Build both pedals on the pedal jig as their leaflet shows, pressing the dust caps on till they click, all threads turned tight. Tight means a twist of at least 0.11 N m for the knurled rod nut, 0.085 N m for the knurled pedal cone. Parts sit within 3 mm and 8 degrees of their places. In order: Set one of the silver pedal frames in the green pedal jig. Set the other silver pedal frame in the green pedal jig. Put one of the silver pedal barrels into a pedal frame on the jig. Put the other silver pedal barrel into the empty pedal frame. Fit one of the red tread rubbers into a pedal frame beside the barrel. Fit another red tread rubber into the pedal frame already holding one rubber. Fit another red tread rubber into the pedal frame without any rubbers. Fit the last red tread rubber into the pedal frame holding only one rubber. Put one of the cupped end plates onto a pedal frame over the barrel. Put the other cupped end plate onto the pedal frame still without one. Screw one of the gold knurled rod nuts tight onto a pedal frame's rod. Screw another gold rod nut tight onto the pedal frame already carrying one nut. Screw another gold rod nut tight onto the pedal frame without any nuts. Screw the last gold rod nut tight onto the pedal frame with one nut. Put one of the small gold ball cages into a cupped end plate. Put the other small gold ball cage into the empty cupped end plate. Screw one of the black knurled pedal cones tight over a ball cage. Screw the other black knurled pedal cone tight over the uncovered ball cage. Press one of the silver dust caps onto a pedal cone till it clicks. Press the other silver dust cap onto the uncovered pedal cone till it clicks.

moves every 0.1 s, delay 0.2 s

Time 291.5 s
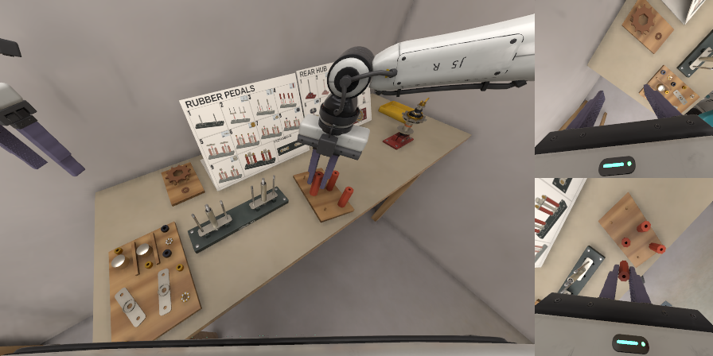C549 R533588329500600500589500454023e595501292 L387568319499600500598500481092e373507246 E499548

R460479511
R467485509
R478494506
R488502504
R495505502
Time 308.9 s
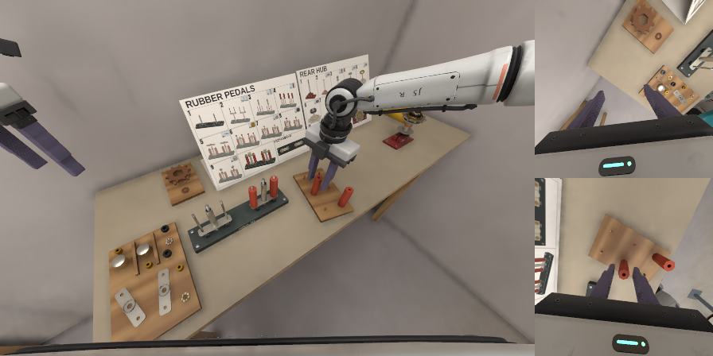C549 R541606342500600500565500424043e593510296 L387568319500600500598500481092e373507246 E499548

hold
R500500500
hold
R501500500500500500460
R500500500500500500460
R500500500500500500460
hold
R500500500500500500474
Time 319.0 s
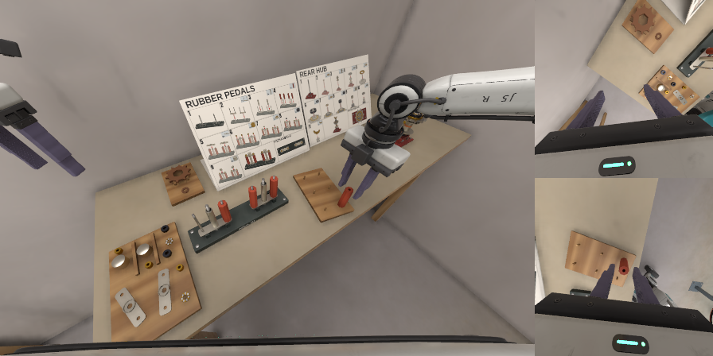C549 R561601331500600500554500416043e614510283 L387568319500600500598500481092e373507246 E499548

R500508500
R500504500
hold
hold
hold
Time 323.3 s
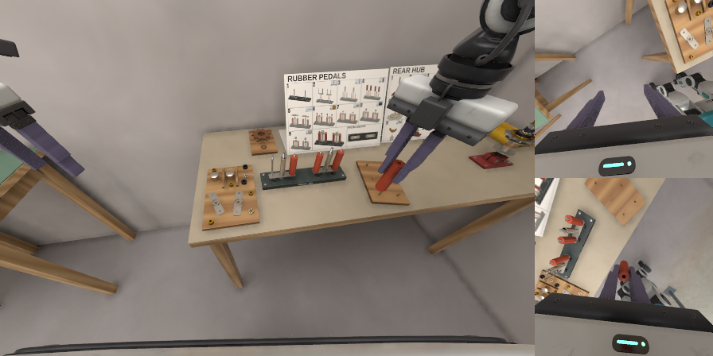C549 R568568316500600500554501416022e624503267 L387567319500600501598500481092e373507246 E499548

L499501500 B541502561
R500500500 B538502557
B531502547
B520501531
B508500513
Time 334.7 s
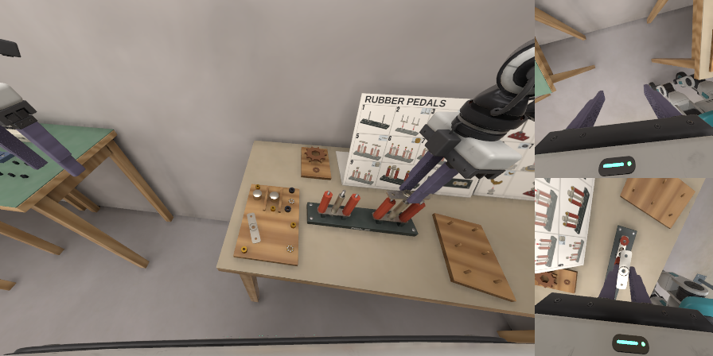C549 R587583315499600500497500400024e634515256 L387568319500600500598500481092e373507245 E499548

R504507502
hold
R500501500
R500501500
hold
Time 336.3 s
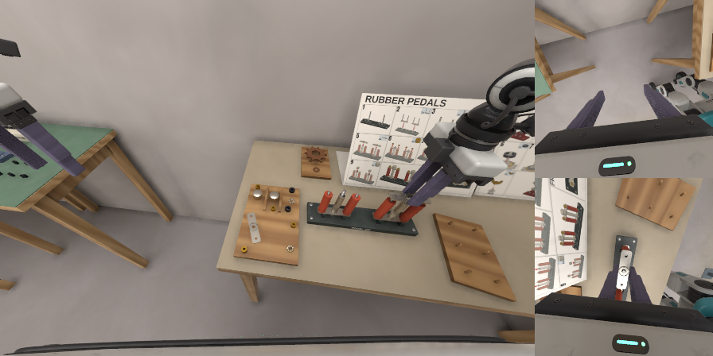C549 R592590317500600500487500401024e635518256 L387568319500600500598500481092e373507245 E499548

hold
hold
hold
R500502500
R500505500
R500505500
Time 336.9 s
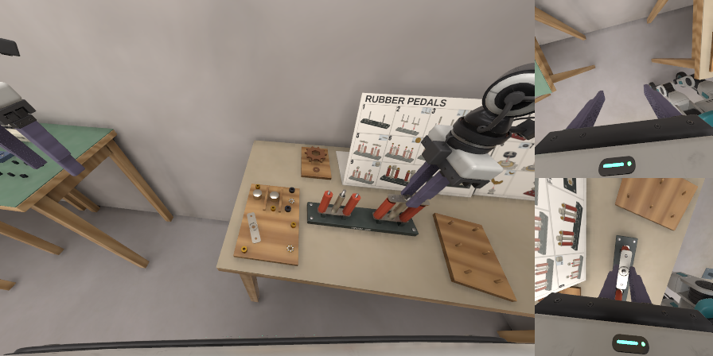C549 R592592317500600500487500401024e635520256 L387567319500600500598500481092e373507245 E499548

R500504500
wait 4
R500501500500500500510
R500501500500500500509
hold
hold
hold
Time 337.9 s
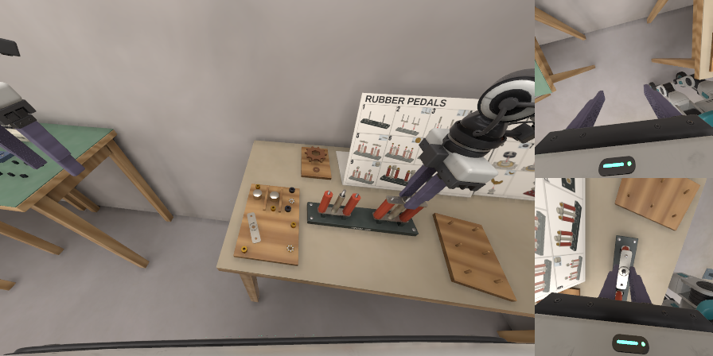C549 R592593317500600500487500401024e635520256 L387567319500600500598500481092e373507245 E499548

hold
R499493500
R499482500
R495474500500496500500
R486471499500490500500
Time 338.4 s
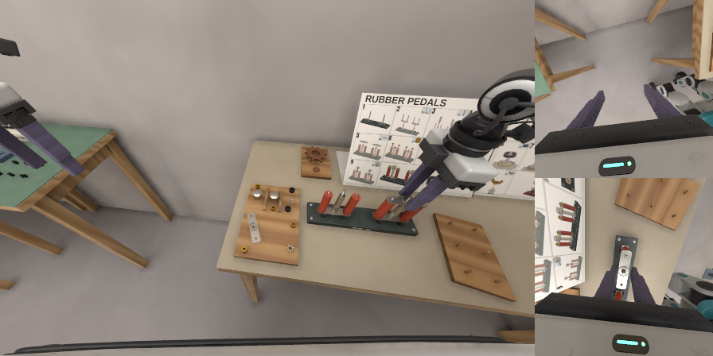C549 R592591317500600500488500401033e635519256 L387567319500600500598500481092e373507245 E499548

R472474498500483500500
R456483498500475499500e485481523
R446491498500471499500e479479530
R443498497499470500500e475481532
R443504497499470501500e473486533
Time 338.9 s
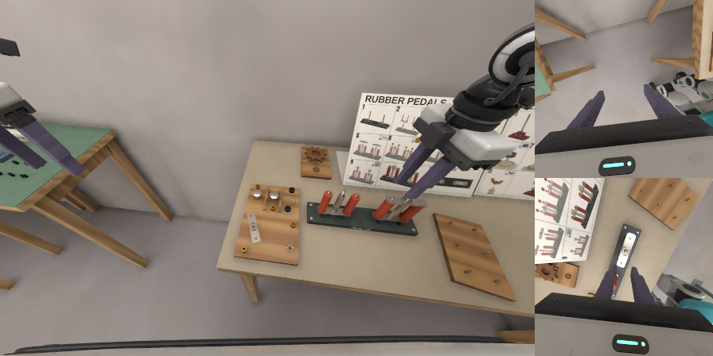C549 R576579316501600501519500402033e628511265 L387567319500600500598500481092e373507245 E499548

R444507497500469501500e470489533
R444510497500469501500
R444512497500470501500
R444514498500470501500
R445516498500470501500e457501530
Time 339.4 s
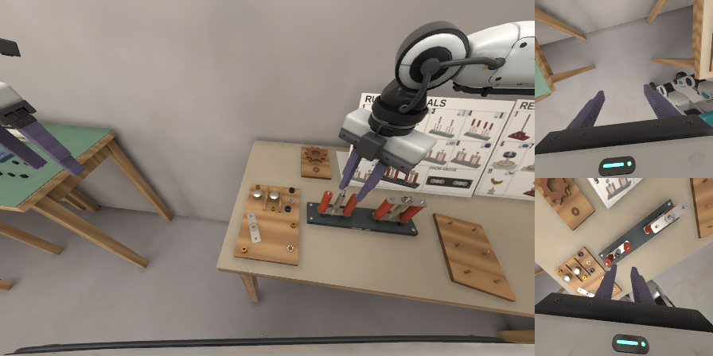C549 R545582314501600500571499430033e609505284 L387568319500600500598500481092e373507245 E499548

R446517498500470501500
R446519498500470501500
R447521498500470501500
R448523498500470501500
R453526498501472501500e455517514
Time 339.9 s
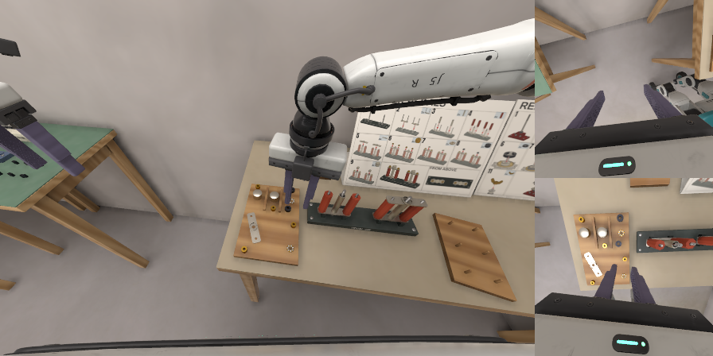C549 R517590312501600500597499475033e588508297 L387567319500600500598500481092e373507245 E499548

R460529499501476501500e461515509
R472527500500483501500e471516506
R486523500500492500500e485515504
R496516501
R500508501501500501500
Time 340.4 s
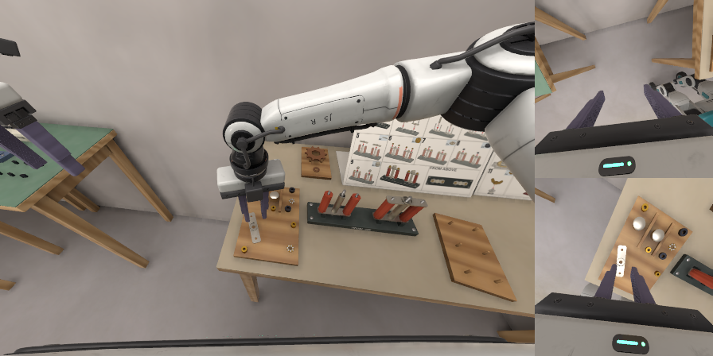C549 R493606311501600499597500525033e564519304 L387568319500600500598500481092e373507245 E499548

R501503501
hold
hold
hold
R500504499
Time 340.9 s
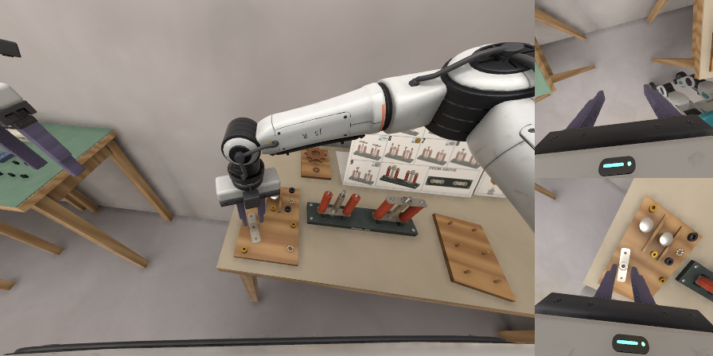C549 R492610311500600500597500525033e564520305 L387568319500600500598500481092e373507245 E499548

R500508499
R500515499
R500519500
R500515501
R500509501
R500506500
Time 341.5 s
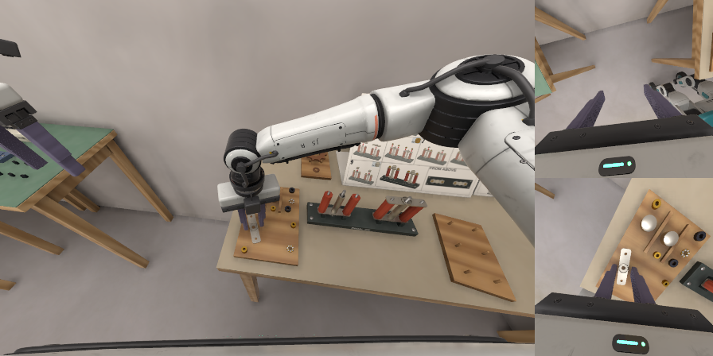C549 R492616311500600500597500525033e563524305 L387568319500600500598500481092e373507245 E499548

R500504500
hold
hold
R500500500500500500467
hold
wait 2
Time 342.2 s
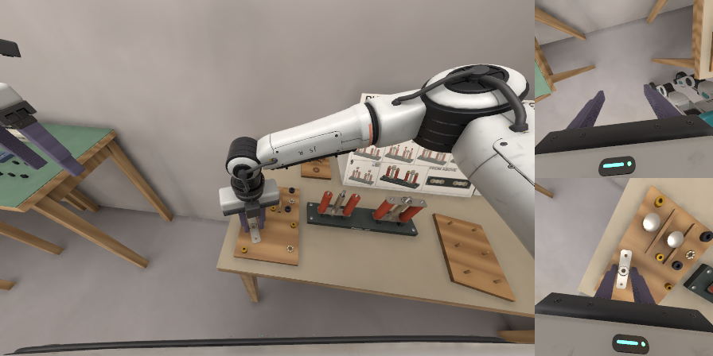C549 R492619311500600500597500525033e563525305 L387568319500600500598500481092e373507245 E499548

hold
hold
R500499500
R501491500500501500500
R502481501500504500500
R512472502500515500500
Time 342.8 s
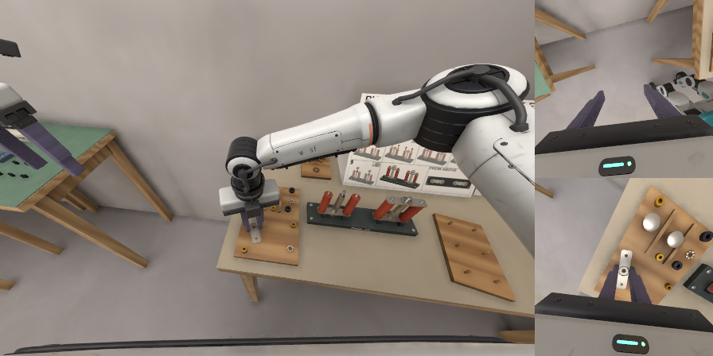C549 R492618311500600500597500525024e563525305 L387568319500600500598500481092e373507245 E499548

R523466503500527500500
R534465506500536500500e534474491
R542466507499540500500e540474487
R547469508499542500500e543478484
R550473508499543499500e543482481
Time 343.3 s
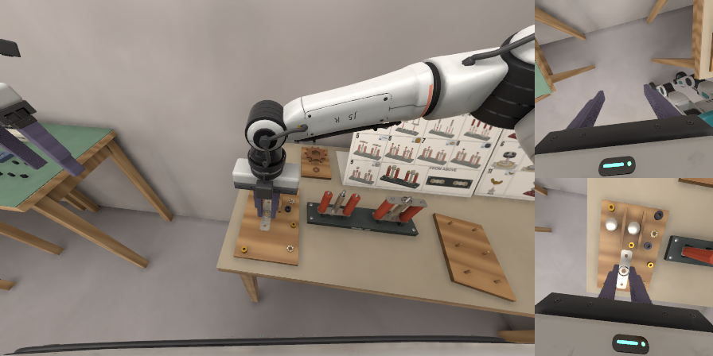C549 R504601313499600501598501480024e574515303 L387568319500600500598500481092e373507245 E499548

R551475508499542499500e542485478
R551477509500542499500e540488476
R551480509500542499500e539490474
R550483508500542500500e535494474
R544488508500541500500e528497477
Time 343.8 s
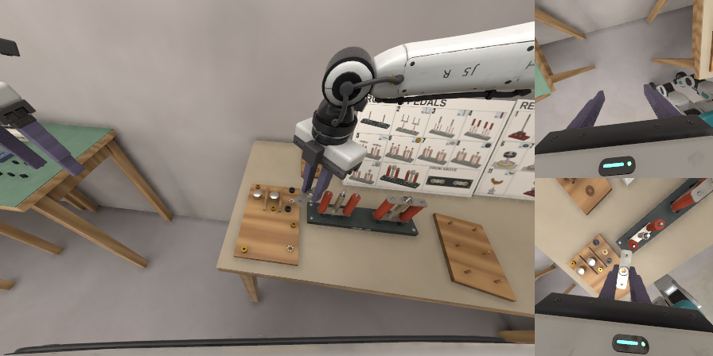C549 R532587318500600500551500414024e598505291 L387567319500600500598500481092e373507245 E499548

R536494507500538499500e520499482
R523502505500525499500e511501490
R511508502500512499500
R504508501
R501505500500501500500
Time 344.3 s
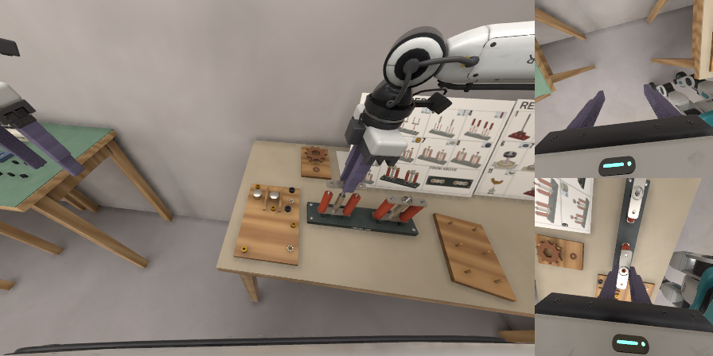C549 R551583322500600500490500400024e613504280 L387567319500600500598500481092e373507245 E499548

hold
hold
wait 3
R499502500
R499505500
R500507500
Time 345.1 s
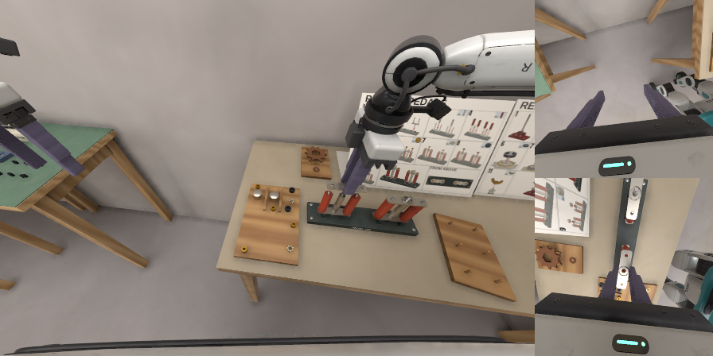C549 R552585322500600500488500401024e613504280 L387567319500600500598500481092e373507245 E499548

R500507500
R500508500500501500500
R500508500
R500507500
R500506500
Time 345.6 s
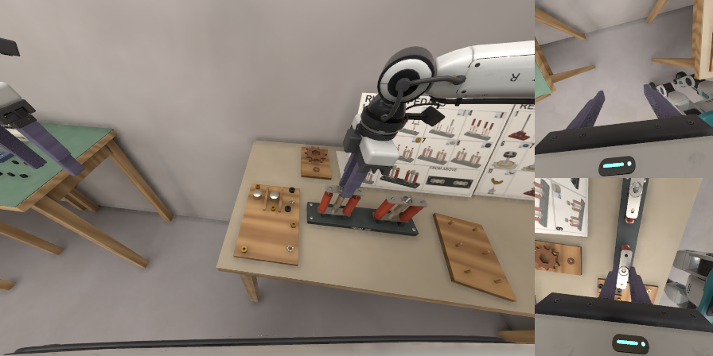C549 R552589322500600500487500401024e613506281 L387567319500600500598500481092e373507245 E499548

R500504500
hold
hold
hold
R500502500
